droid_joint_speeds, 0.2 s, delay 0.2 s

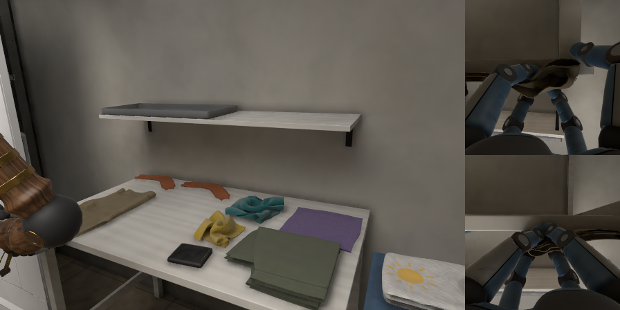R joints 51 35 -144 109 -40 -88 56, 474 -6 8, 87 0 -50, 35 71 61, 1, tips 0 -6 181, 10 1 183, -2 15 180, -17 3 180. L joints -49 -40 12 117 -43 -32 17, 478 167 11, 86 -13 -50, -24 75 -61, 67, tips 0 68 178, 18 0 180, 0 -19 179, -19 0 179. Torso joints 459. Base. Camera -103 -1020 545, 85 46 -25, 47 -88 -3

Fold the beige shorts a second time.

[0.00, 0.00, 0.00, -0.01, 0.00, 0.00, 0.00, 1.00, 0.000, 0.000, 0.000, 0.000, 0.000, 0.000, 0.000, 0.000, 0.000, 0.000, 0.000, 0.000, 0.02, -0.01, 0.00, -0.02, -0.02, 0.03, 0.01, 0.74, 0.000, 0.000, 0.000, -0.013, 0.000, 0.001, 0.000, 0.006, 0.004, 0.011, 0.000, 0.003, 0.003, 0.000, 0.000, 0.00]
